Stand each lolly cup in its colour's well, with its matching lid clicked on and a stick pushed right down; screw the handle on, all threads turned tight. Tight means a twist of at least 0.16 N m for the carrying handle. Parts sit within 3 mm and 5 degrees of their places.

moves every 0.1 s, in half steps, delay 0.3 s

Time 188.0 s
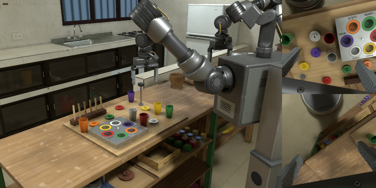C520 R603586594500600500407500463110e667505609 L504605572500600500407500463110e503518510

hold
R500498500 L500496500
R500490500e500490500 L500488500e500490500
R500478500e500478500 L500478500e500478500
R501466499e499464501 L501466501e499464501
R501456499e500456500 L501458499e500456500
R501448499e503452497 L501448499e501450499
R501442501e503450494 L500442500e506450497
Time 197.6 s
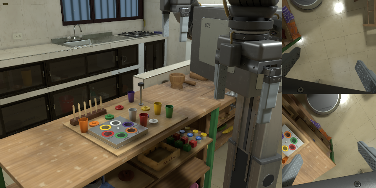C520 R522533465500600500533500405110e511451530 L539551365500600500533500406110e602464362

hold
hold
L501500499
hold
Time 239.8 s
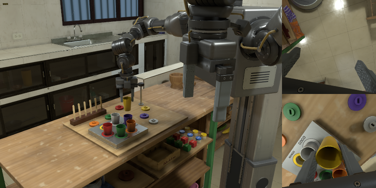C520 R478632577500600500599500514046e500541628 L527551366500600500527500404110e588464359

R430540443
R449574460
R470584479
R487574493
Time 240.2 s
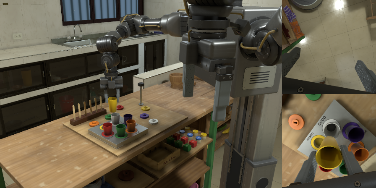C520 R460629563500600500599499514046e483536613 L527551366500600500527500404110e588464359

R500544500
hold
hold
hold
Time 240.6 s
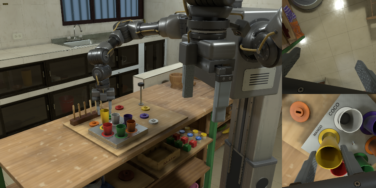C520 R452643558501600500599499514046e477544604 L526551366500600500527500404110e588464360

R500500500
R499504501
R499506501
R500514500
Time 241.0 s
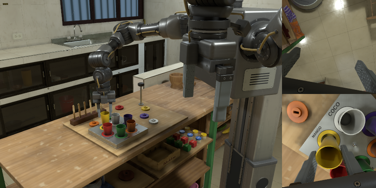C520 R452645558500600500599500514046e477546604 L527551366500600500527500404110e588464360

R500522500
R500530500
R500530500
R500526500
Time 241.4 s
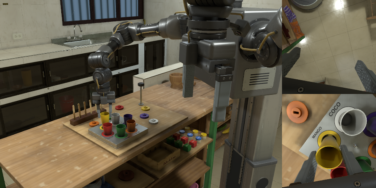C520 R452646558500600500599500514046e477547604 L527551367500600500527500404110e588464360

R500516500
R500508500500500500512
hold
R500500500
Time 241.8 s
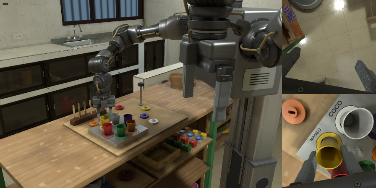C520 R452652558500600500599500514046e477550602 L527551366500600500527500404110e588464360

hold
hold
hold
hold
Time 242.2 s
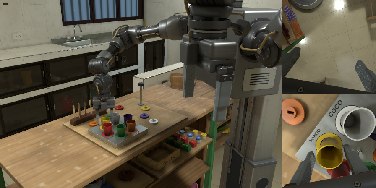C520 R452653558500600500599500514057e477551602 L527551366500600500527500404110e588464360

hold
R500476500
R500454506500500500494
R501452530
R502466559500500500487
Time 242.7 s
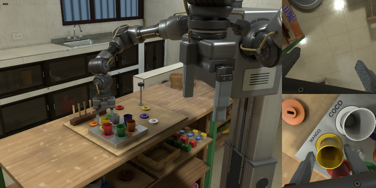C520 R452653558500600500599500514058e477550602 L527551366500600500527500404110e588464360

R502488588
R501502606500500500492
R502514613
R502520613
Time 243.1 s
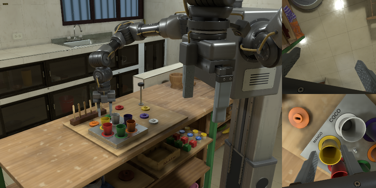C520 R452646561500600500599500514046e480546608 L527551366500600500527500404110e588464360

R502530607
R501538598
R502546571e517512511
R500546542e504516499
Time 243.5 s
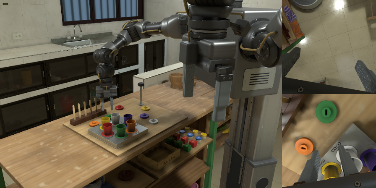C520 R453647585500600500599500514037e490545619 L527551367500600500527500404110e588464360

R500532517e497512494
Re497504497
hold
hold
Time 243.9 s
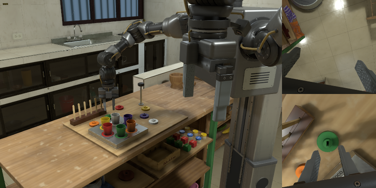C520 R453654599500600500599500514037e494547622 L527551367500600500527500404110e588464359

hold
R499518499
R496536499
R497540497
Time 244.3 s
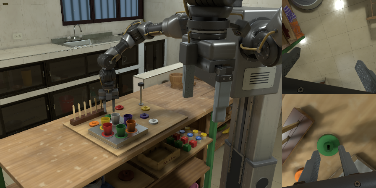C520 R453657600500600500599500514037e494547622 L527551366500600500527500404110e588464359

R499528499500500500476
R499516499
R500508500
hold
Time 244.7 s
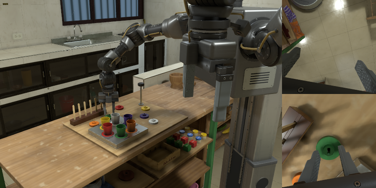C520 R453662600500600500599500514037e492550620 L527551367500600500527500404110e588464359

hold
hold
hold
hold
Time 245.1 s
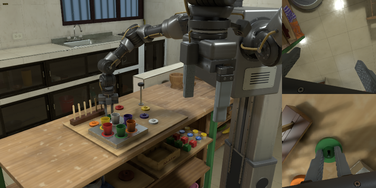C520 R452664600500600500599500514022e492552619 L527551366500600500527500404110e588464359

R501474499500504500500
R503444494500510500500
R507414482500520500500
R514406463500524500500
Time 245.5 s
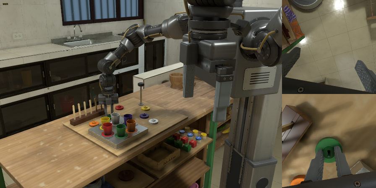C520 R452664600500600500599500514022e492552619 L527551366500600500527500404110e588464359

R522416437500526500500
R530436414499528499500
R535462398500528497500e473490479
R536480394500528497500
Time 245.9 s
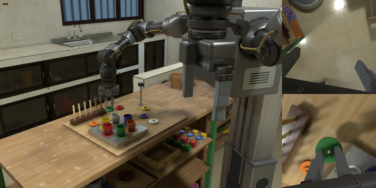C520 R454648595499600500600501501022e495545624 L527551367500600500527500404110e588464359

R538488390500528500500
R540490390500528500500
R540488390500528500500
R539488391499528499500
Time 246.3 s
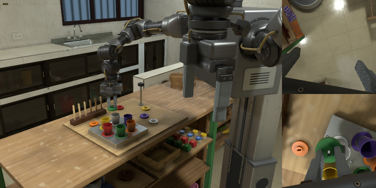C520 R461641575500600500598500481022e491543621 L527551366500600500527500404110e588464360

R539490389499528499500e440500416
R538494393499526499500e440494408
R530504411500522500500e451500416
R522512437500514500500
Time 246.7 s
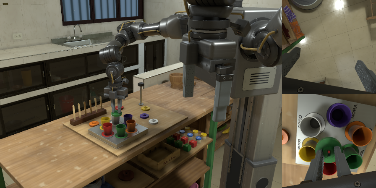C520 R468638553500600500593500463022e481546609 L527551367500600500527500404110e588464360

R514512466
R507504490499502499500
R501500501
hold
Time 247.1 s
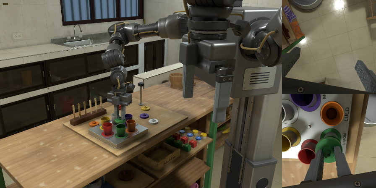C520 R474639537500600500588500452022e472546593 L527551366500600500527500404110e588464359

hold
hold
hold
R499500499
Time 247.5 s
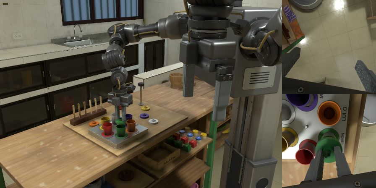C520 R474640537500600500587500451022e471547592 L527551367500600500527500404110e588464359

hold
R500500500
hold
hold
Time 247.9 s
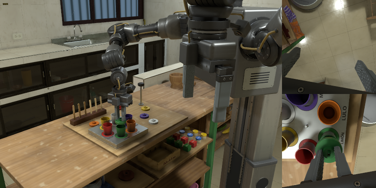C520 R474640536500600500587500451022e471547592 L527551366500600500527500404110e588464359

R500508500
R500516500501502501500
R500522500
R500524500
R500524500
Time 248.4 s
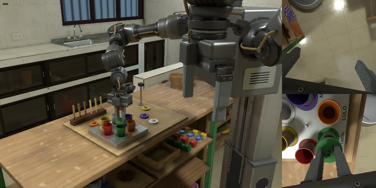C520 R474640536500600500587500451022e471547592 L527551366500600500527500404110e588464359

R500522500
R500520500
R501518501
R500516500
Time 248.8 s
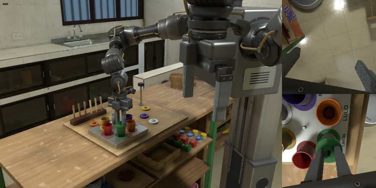C520 R474645536500600500587500451022e471551591 L527551366500600500527500404110e588464359

R500520500
hold
hold
R500508503
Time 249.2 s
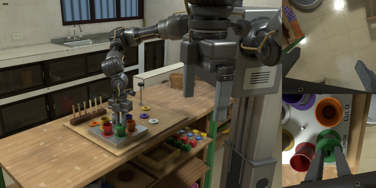C520 R474647536499600500587501450022e472552591 L527551366500600500527500404110e588464359

R500498503499500499510
R501496501500500500509
R500494500500500500500
hold
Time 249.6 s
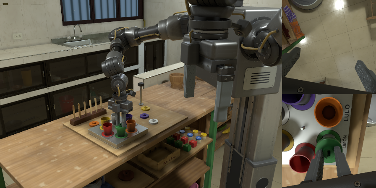C520 R474648536499600500587501450022e472553591 L527551366500600500527500404110e588464359

hold
hold
hold
hold
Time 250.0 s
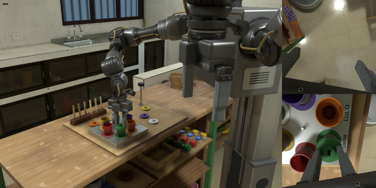C520 R474647536500600500587500450031e472552591 L527551367500600500527500404110e588464359

hold
hold
hold
hold
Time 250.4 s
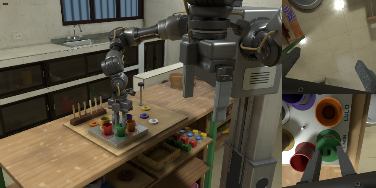C520 R474647536500600500587500450031e472552591 L527551366500600500527500404110e588464359

hold
R500500503
hold
R501500501
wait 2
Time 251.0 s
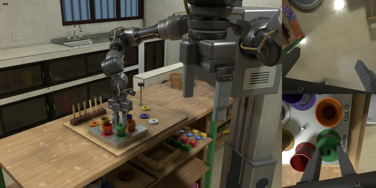C520 R474647536500600500587500450031e472552591 L527551366500600500527500404110e588464359

hold
R503484509
R510472524
R524476552500498500500
R538492581500494500503e539482577
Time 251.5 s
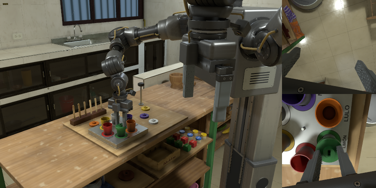C520 R474647537500600500587500450031e472552591 L527551366500600500527500404110e588464359

R545504599500494500500
R546510606500494500500
R547512608500494500500
R549512606500494500500
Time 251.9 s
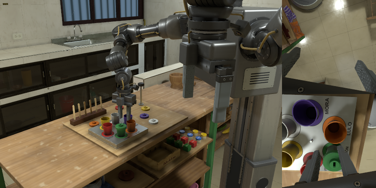C520 R479643548500600500588500453034e476549601 L527551366500600500527500404110e588464359

R549512606500494500500
R547512605500494500500
R547512605500494500500
R547514608500494500500
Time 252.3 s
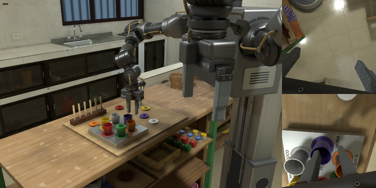C520 R489645569500600500590500456034e492547620 L527551367500600500527500404110e588464359

R546522606500494500500
R543532598
R531542571500496500500
R518546541
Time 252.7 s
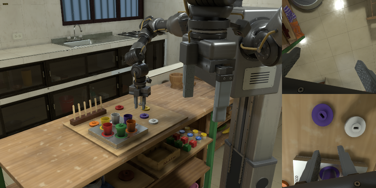C520 R498648590500600500592500460034e512542636 L527551366500600500527500404110e588464359

R507532518
hold
hold
hold
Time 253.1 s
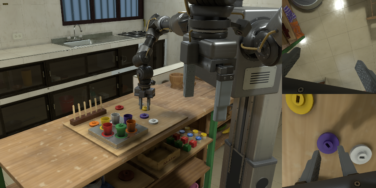C520 R504656603500600500592500462034e523539641 L527551367500600500527500404110e588464359

hold
R497520497
R496536496
R497540497
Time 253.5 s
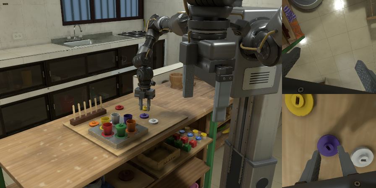C520 R504657603500600500592500462034e522540640 L527551366500600500527500404110e588464359

R497528500500498500479
R500516500
R503508500
hold
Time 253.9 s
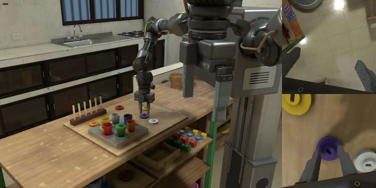C520 R504663603500600500592500462034e519543639 L527551366500600500527500404110e588464359

hold
hold
hold
hold
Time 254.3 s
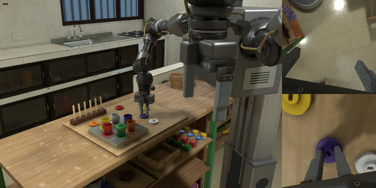C520 R504664603500600500593500463022e518544638 L527551366500600500527500404110e588464359

hold
R497478494500508500500
R492454486500518500500
R482440470500528500500
R476444456500534500500
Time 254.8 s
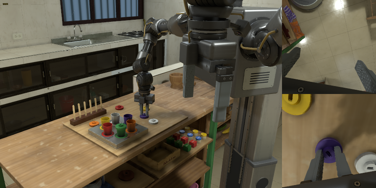C520 R504664603500600500593500463022e518544638 L527551366500600500527500404110e588464359

R468450445501538499500
R464456440501540499500e453504478
R459464436500540500500e444506471
R459466436500540500500
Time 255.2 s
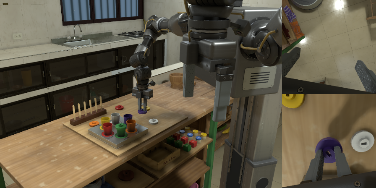C520 R500653597499600500583500445022e519541639 L527551367500600500527500404110e588464359

R462468436500540500500
R464468435500540500500
R461470432500540500500
R461474435500538500500
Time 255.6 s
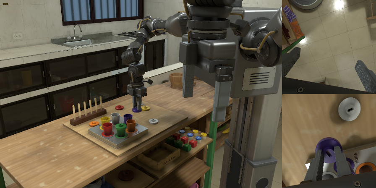C520 R492646584500600500565500424022e509542634 L527551366500600500527500404110e588464360

R465484442499530499500
R472494452499520499500
R485500473500510500500
hold
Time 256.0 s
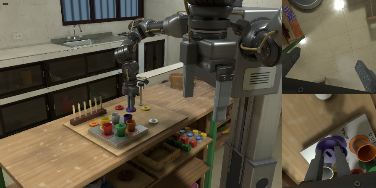C520 R485641573500600500546501411022e497543625 L527551366500600500527500404110e588464360

R500500500
hold
hold
R500508500500502500500
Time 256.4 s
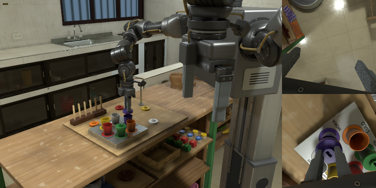C520 R481640566500600500537500407022e491544620 L527551366500600500527500404110e588464360

R501516501
R501522501
R501524501
R500522500
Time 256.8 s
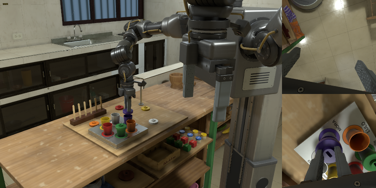C520 R481641566500600500537500407022e491544620 L527551366500600500527500404110e588464360

R500522500
R500520500
R500518500
R500516500
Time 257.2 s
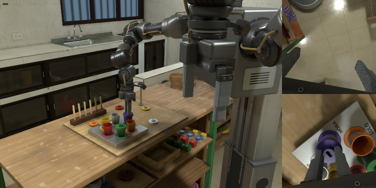C520 R482645567500600500536500407022e491547619 L527551367500600500527500404110e588464360

R500520500
R501520501
hold
hold
